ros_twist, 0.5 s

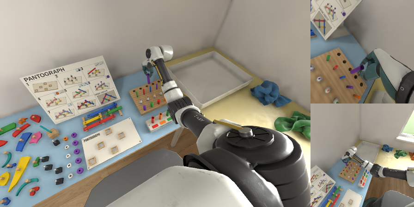R 634 -303 147, 1 0 -100, 92 39 0, 4, tips 15 33 124, 16 61 126, 6 44 67, -10 41 60, -21 40 54. Base. Head -29 54. Camera 71 -39 702, 50 -28 -82, -48 -88 1

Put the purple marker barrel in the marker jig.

twist: {linear: {x: -0.157, y: -0.056, z: 0.052}, angular: {x: 0.00, y: 0.00, z: 0.67}}
gripper: {position: 0.000}
thumb: {thumb_x: 0.000, thumb_y: 0.000, thumb_z: 0.000}
index: {index_x: 0.000, index_y: 0.000, index_z: 0.000}
middle: {middle_x: 0.000, middle_y: 0.000, middle_z: 0.000}
ring: {ring_x: 0.000, ring_y: 0.000, ring_z: 0.000}
little: {little_x: 0.000, little_y: 0.000, little_z: 0.000}
cmd_vel: {linear: {x: 0.000, y: 0.000}, angular: {z: 0.000}}
head: {pan: 0.00, tilt: 0.00}
